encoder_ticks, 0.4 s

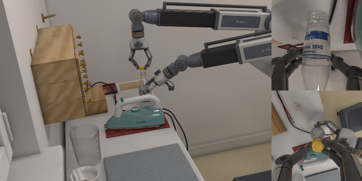R joints 1 100 251 0 -100 -164, 712 -180 243, 0 1 -100, -96 29 0, 21, tips 0 -19 144, 12 20 146, -12 18 146. L joints -28 79 139 0 -25 -90, 709 -179 114, 71 -38 -60, 47 88 0, 55, tips 0 36 145, 12 -37 146, -12 -34 147. Torso joints 659. Camera 988 1544 867, -12 -91 -39, -98 18 -11
2059,3190,251,2052,909,185,21,0,-19,144,12,20,146,-12,18,146,1731,2945,139,2051,1760,1019,55,0,36,145,12,-37,146,-12,-34,147,659

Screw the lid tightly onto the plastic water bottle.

2059,3179,248,2052,920,184,6,0,7,131,12,-4,136,-12,-2,138,1730,2945,139,2051,1761,1020,40,0,6,135,12,-11,140,-12,-9,140,659
